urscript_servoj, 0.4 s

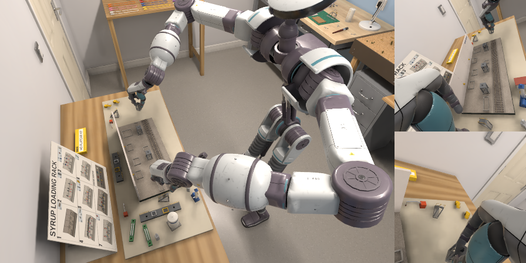R joints 103 62 -113 114 40 -78 109, 654 -382 957, 3 -3 -100, 72 -69 4, 5, tips 21 40 153, 24 76 154, 9 54 86. L joints 121 65 -120 110 104 -40 -18, 639 259 1082, 0 0 -100, -57 82 0, 18, tips 22 -31 153, 23 -85 155, 9 -54 93. Torso joints 543. Base. Camera 691 805 1958, -21 -64 -74, -95 32 -1
servoj([1.7891, 1.0861, -1.9801, 1.9881, 0.6963, -1.3584, 1.9063]) # right
rq_move(244) # right
set_thumb([0.021, 0.040, 0.153]) # right
set_index([0.024, 0.076, 0.154]) # right
set_middle([0.009, 0.054, 0.086]) # right
servoj([2.1189, 1.1275, -2.0924, 1.9203, 1.8234, -0.6913, -0.3210]) # left
rq_move(216) # left
set_thumb([0.022, -0.031, 0.153]) # left
set_index([0.023, -0.085, 0.155]) # left
set_middle([0.009, -0.054, 0.093]) # left
set_torso([0.543])
set_base([0.000, 0.000, 0.0000])

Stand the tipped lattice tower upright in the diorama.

servoj([1.8465, 1.0518, -1.9834, 2.0791, 0.6577, -1.3269, 1.8609]) # right
rq_move(255) # right
set_thumb([0.022, 0.045, 0.152]) # right
set_index([0.025, 0.071, 0.153]) # right
set_middle([0.009, 0.054, 0.082]) # right
servoj([2.1245, 1.1295, -2.0902, 1.9227, 1.8225, -0.6942, -0.3192]) # left
rq_move(215) # left
set_middle([0.009, -0.055, 0.093]) # left
set_torso([0.542])
